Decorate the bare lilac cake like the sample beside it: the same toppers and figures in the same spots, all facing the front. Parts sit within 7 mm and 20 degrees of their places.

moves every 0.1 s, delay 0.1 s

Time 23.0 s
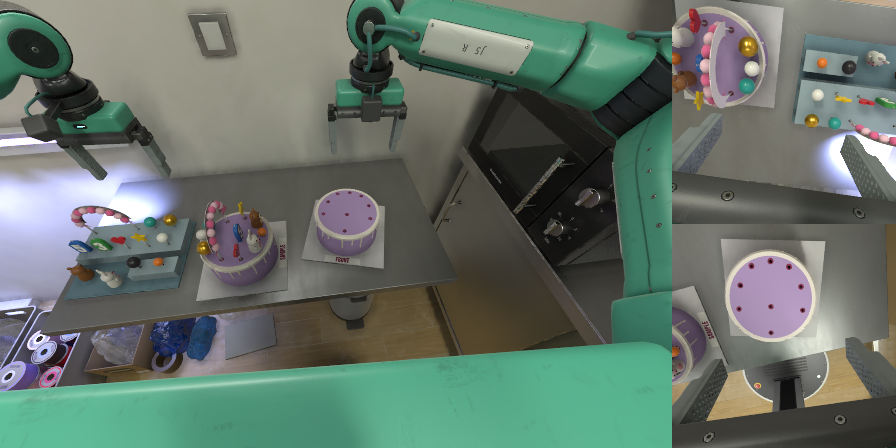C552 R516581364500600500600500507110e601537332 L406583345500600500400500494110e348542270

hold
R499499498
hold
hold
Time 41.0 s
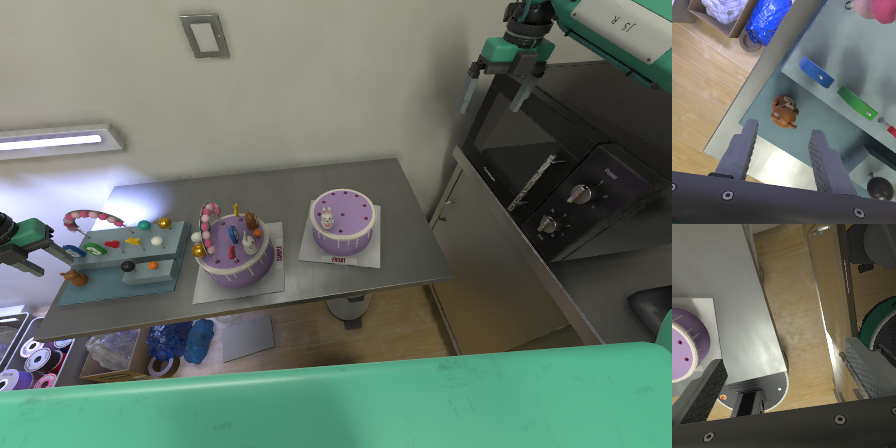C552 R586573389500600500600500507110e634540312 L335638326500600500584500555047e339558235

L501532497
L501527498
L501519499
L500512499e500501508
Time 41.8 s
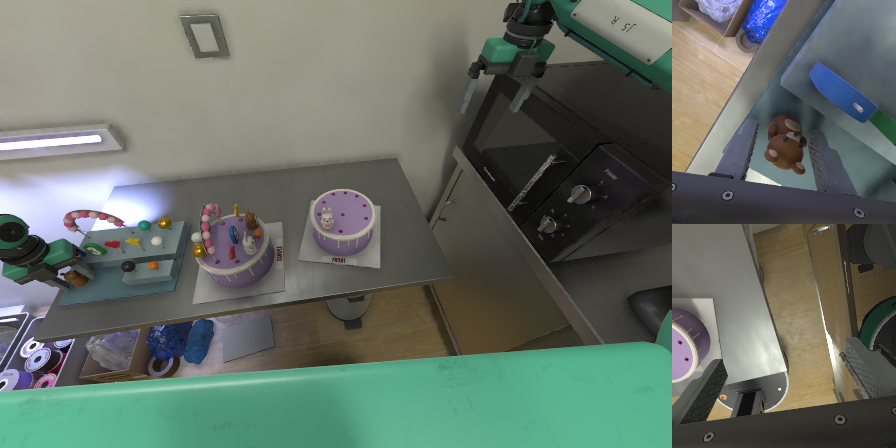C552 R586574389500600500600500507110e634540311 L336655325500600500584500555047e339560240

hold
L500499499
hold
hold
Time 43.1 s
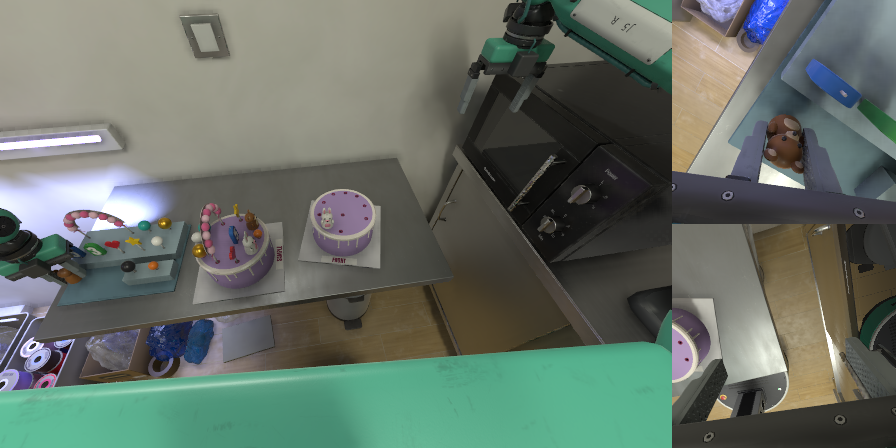C552 R586574389500600500600500507110e634540311 L336648325500600500584500555030e339559238

L501446499
L501445499
L502445500
L504445500
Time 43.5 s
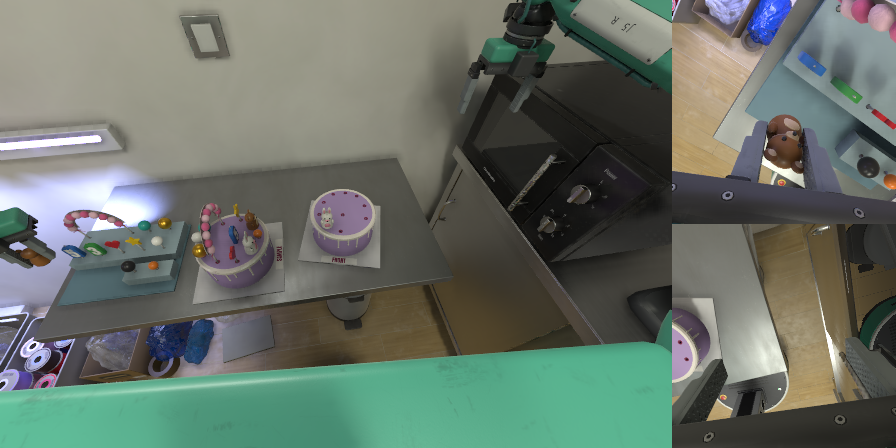C552 R586574389500600500600500507110e634540312 L336624325500600500584500555030e339557232

L511447501
L520451502
L533460505500499500500
L543470506500498499500
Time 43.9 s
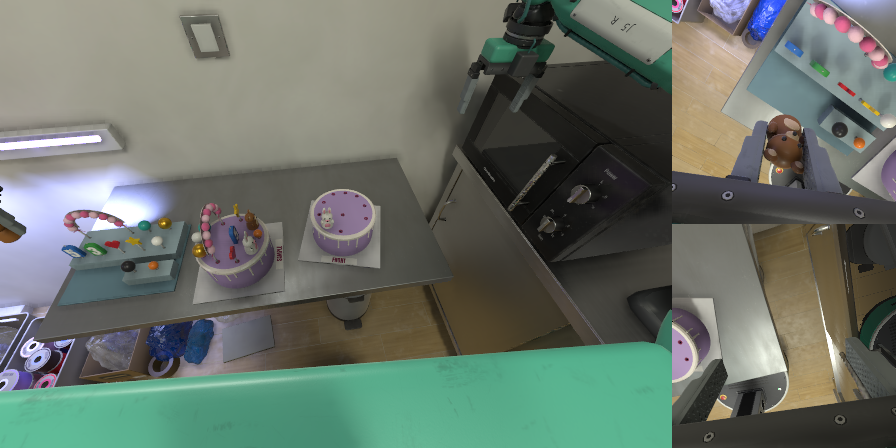C552 R586574389500600500600500507110e634540312 L342602326500600501584500555030e339556231

L549481507500494499500
L553490508500489500500
Re498501502 L554495507500484500500e502495524
L555498507500480500500e503493527
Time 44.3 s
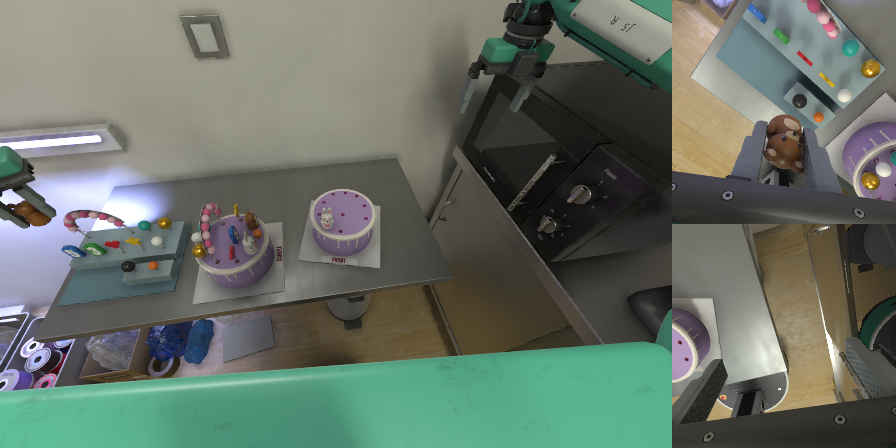C552 R586574389500600500600500507110e634540312 L364595329500600500576500565030e339555238

L555498508500477499500
L554499508500474499500
L554499508500470500500
L553499507500468500500
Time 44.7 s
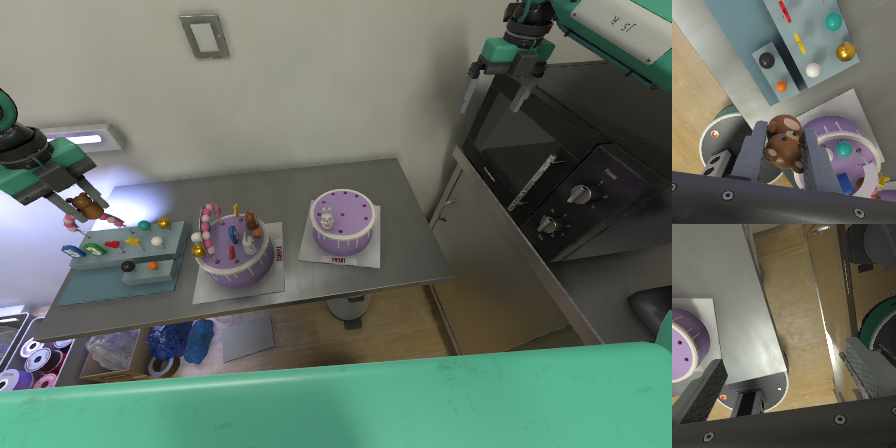C552 R586574389500600500600500507110e634541312 L391594333500600500541500591030e341552255

L551499506501467499500e512493538
L550499506501467499500e512491536
L548498506500467500500
L547499506500466500500
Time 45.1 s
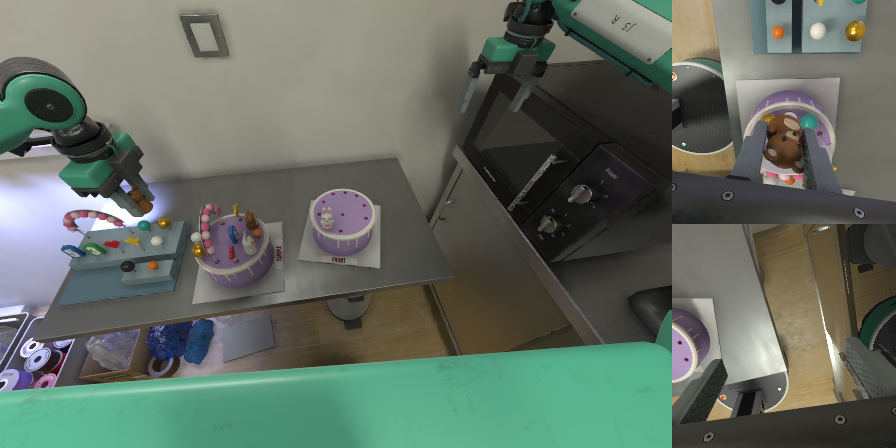C552 R586573389500600500600500507110e634540311 L411594336500600500498500600030e345549266

L546499507500466499500
L545499506500467499500
L545499506500467500500e523493538
L546499506501467500500e526489537
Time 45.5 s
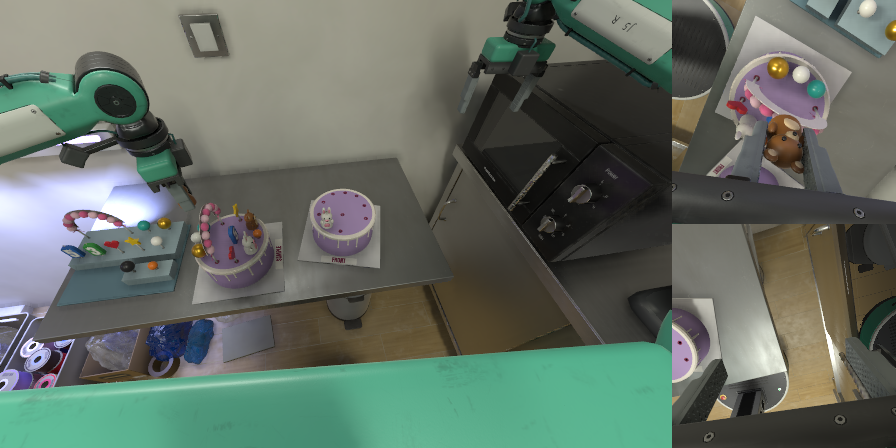C552 R586574389500600500600500507110e634540311 L431594339500600500449500586030e353547283

L547499506501467500500
L548499506500466499500
L550498507500466499500
L551499507501467500500
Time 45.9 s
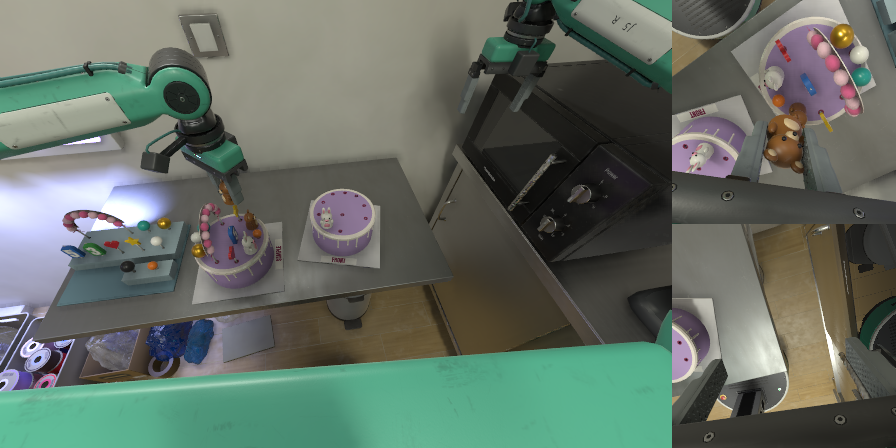C552 R586574389500600500600500507110e633540311 L452594342500600500413500550030e366543300

L552499507501469500500e543490534
L553499507501471499500
L553498507501475499500
L553499507501478499500
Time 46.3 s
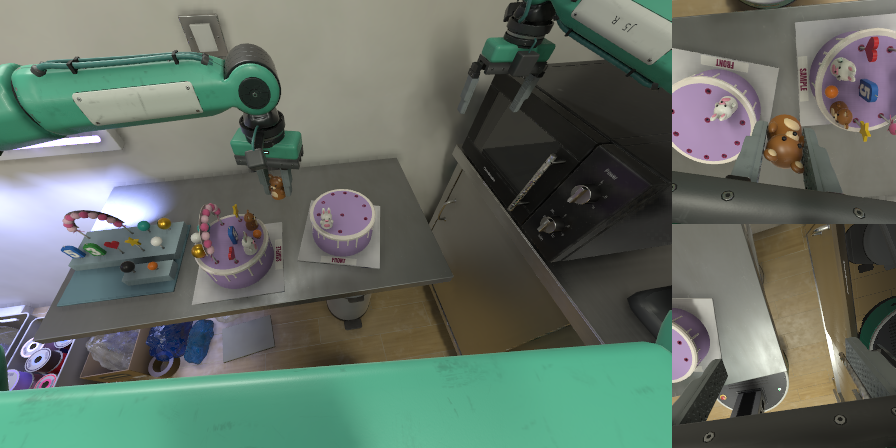C552 R586574389500600500600500507110e633540311 L479594346500600500400500502030e390539318

L553501507500482499500e550496523
L552504507500486500500
L549511507501491500500
L546521506501495499500
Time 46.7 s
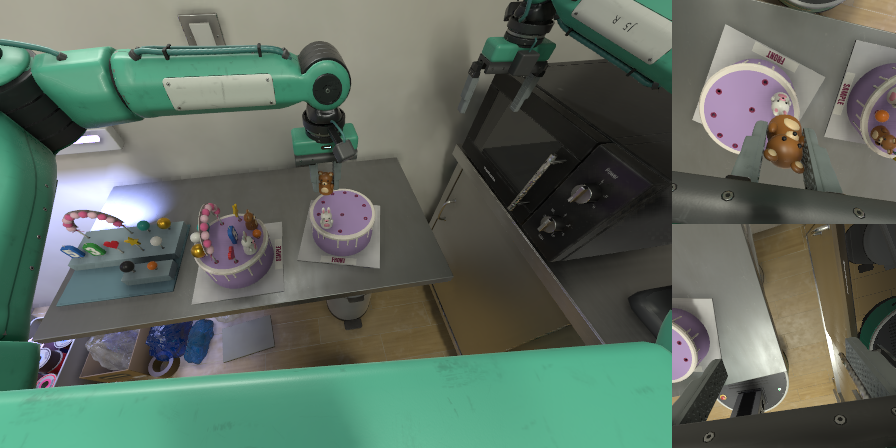C552 R586573389500600500600500507110e633540311 L500595349499600500402499481030e407537325

L536533505
L525543504e526523508
L512549502e516524505
L503549500501500500500
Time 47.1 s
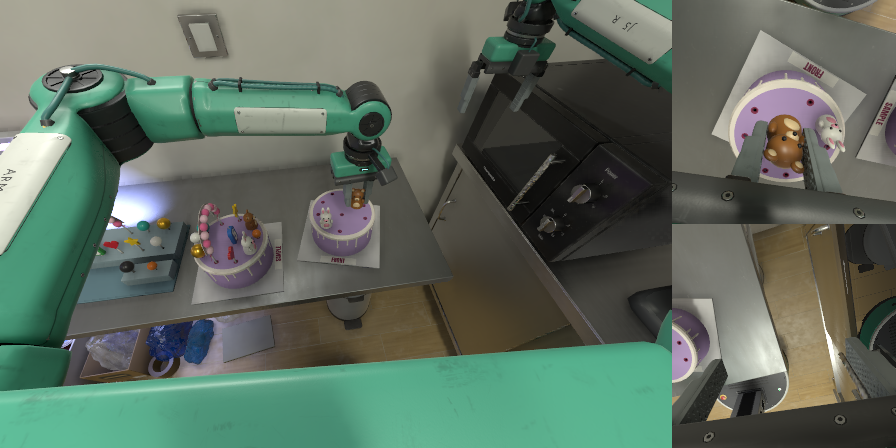C552 R586573389500600500600500507110e633540311 L515612351500600500403500478030e423545331

L499539499
L498525499
L498512499
L499503499
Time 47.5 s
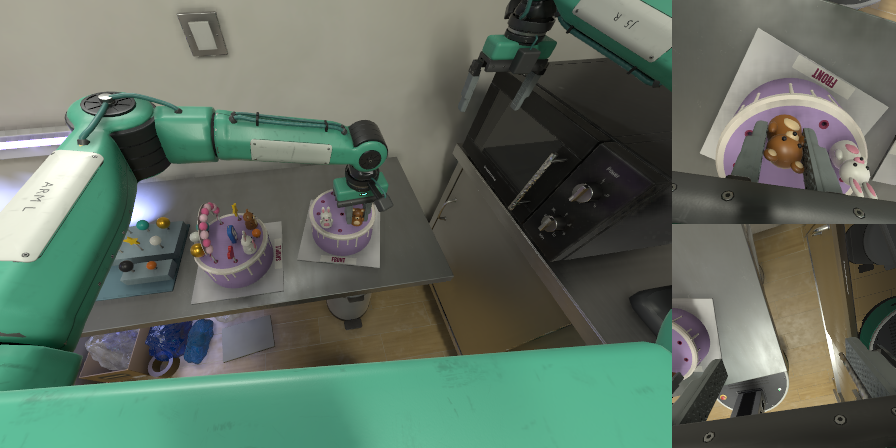C552 R586573389500600500600500507110e633540311 L516626351500600500403500478030e425553331

hold
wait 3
L498499498
L497499498
hold
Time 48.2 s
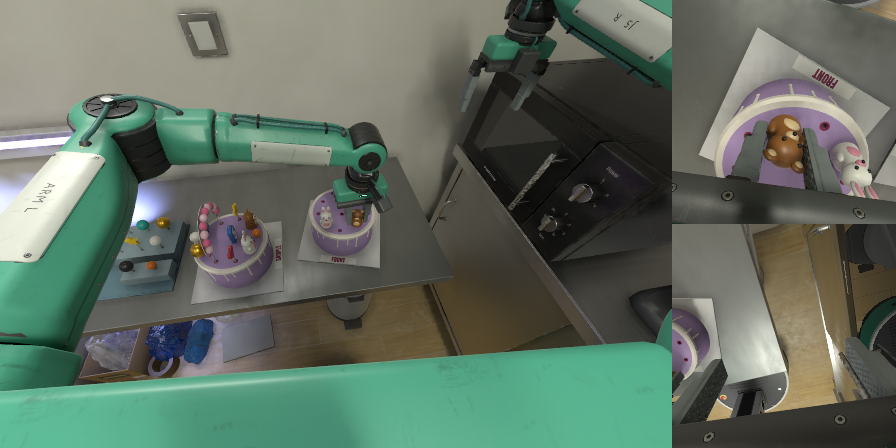C552 R586573389500600500600500507110e633540311 L515627351500600500403500478030e425554332

hold
hold
L499506500
L499512501
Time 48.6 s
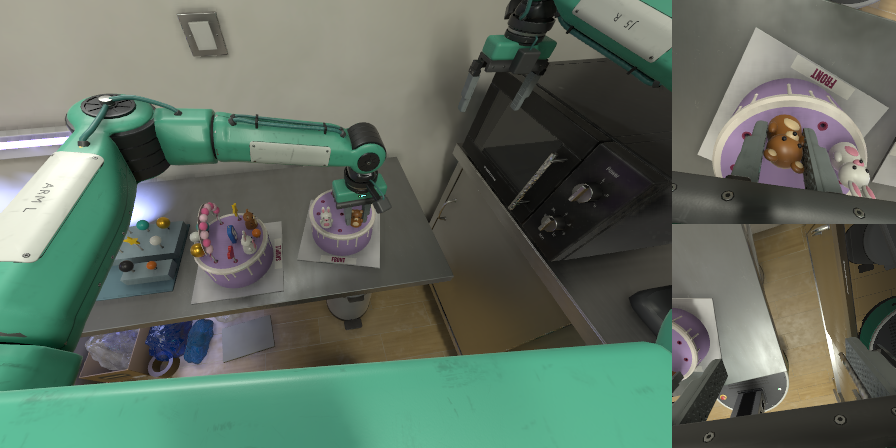C552 R586573389500600500600500507110e633540311 L515627351500600500403500478030e425554331

L499510500
L499504499
L499501499
hold
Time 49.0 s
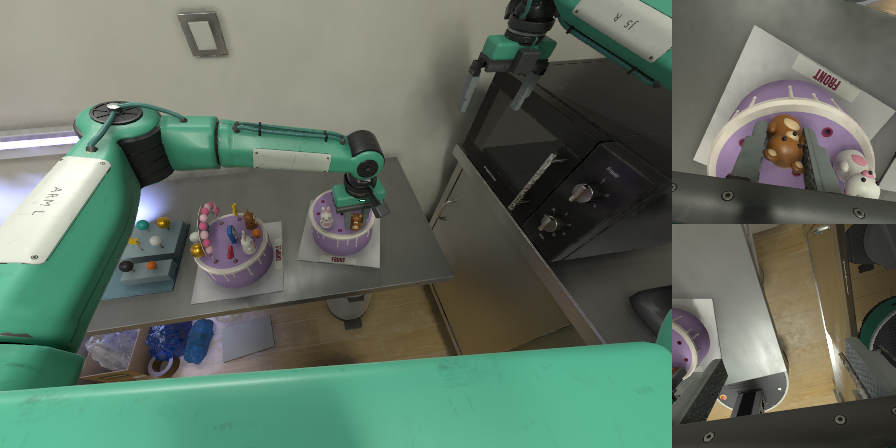C552 R586573389500600500600500507110e633540311 L515631351500600500403500478030e425556331

hold
hold
L499499499500500500513
hold
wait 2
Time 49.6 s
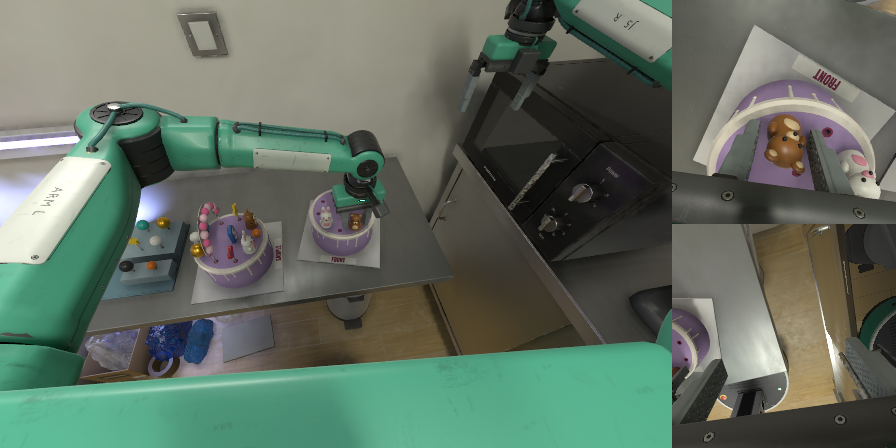C552 R586573389500600500600500507110e633540311 L515631352500600500403500478043e425557332

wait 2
L499493499
L499484499
L499471499e498484500
L498456499e498475499
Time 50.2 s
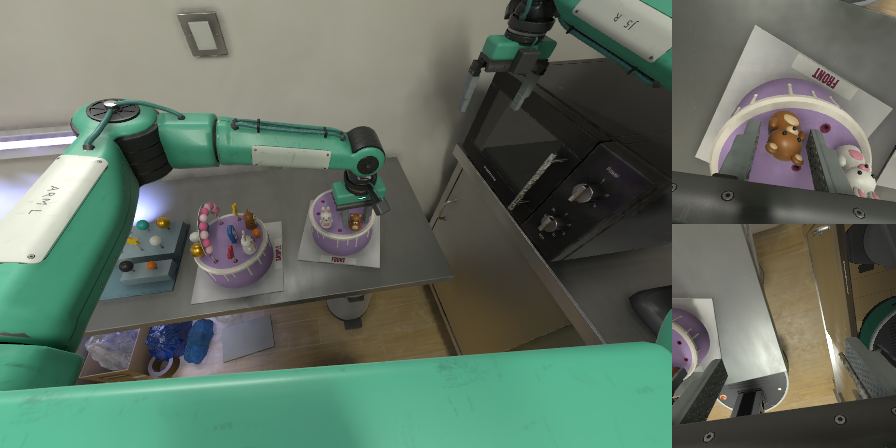C552 R586573389500600500600500507110e633540311 L515628352500600500403500478043e425555331

L492449498e491473497
L482452497e483478495
L470458498499501499500e471480492
L457470496499503500500e462486489
